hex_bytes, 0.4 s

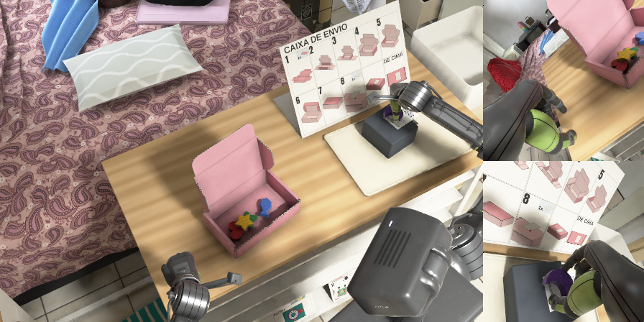R 382 1228 1042, 2 100 5, 7 -5 100, 26, tips 15 19 124, 15 74 125, 7 45 63, -10 42 57, -22 41 51. L -188 1213 527, -5 99 13, 34 14 -93, 18, tips 15 -24 124, 15 -70 126, 7 -43 74, -10 -40 66, -21 -40 59. Base. Camera 1347, -4 81 58, 100 5 0

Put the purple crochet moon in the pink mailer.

B7D4D27DC8078224E4E4A8008008008008008008008008008008008008008008007FB800802800800800D0B800800800800800800800800800800800800800800800800800800
